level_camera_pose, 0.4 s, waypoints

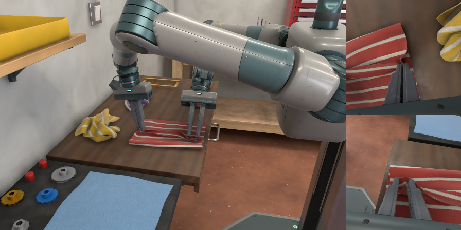R 75 500 849, -17 61 -77, -98 -1 21, 20. L -113 500 902, 17 99 -4, -94 17 29, 2. Base. Camera 1333, 0 45 89, 100 -1 0
R519625462483561423402499521020 L472625476517599496406517529002 B500500500

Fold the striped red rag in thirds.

R521624463483561423402500521026 L472625476517599496406517529000
